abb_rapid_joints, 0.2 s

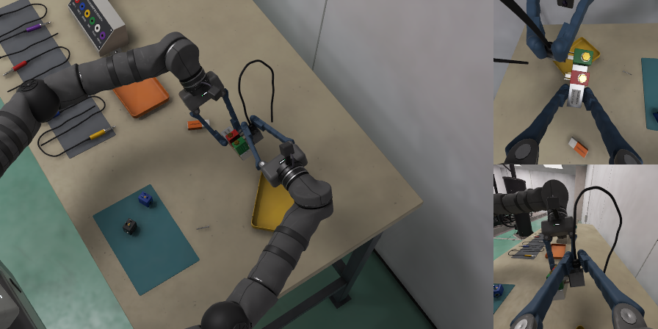R joints 69 2 -44 35 -79 76 -117, 726 119 1078, 8 99 -11, 97 -5 24, 9. L joints 74 35 -63 63 -106 90 -102, 700 167 996, 15 -61 -78, -97 6 -23, 29. Camera 192 -493 2399, 31 36 -88, 79 -61 3
T_ROB_R: MoveAbsJ [68.7,2.1,-44.4,35.1,-79.3,76.1,-117.3], vmax, fine, tool0;
T_ROB_R: g_MoveTo 9.3;
T_ROB_L: MoveAbsJ [74.4,34.5,-63.0,63.4,-106.0,90.3,-101.5], vmax, fine, tool0;
T_ROB_L: g_MoveTo 28.8;

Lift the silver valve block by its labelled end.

T_ROB_R: MoveAbsJ [67.9,2.6,-44.1,36.6,-79.2,75.6,-117.0], vmax, fine, tool0;
T_ROB_R: g_MoveTo 0.4;
T_ROB_L: MoveAbsJ [74.4,34.6,-62.9,63.4,-105.8,90.3,-101.5], vmax, fine, tool0;
T_ROB_L: g_MoveTo 0.2;
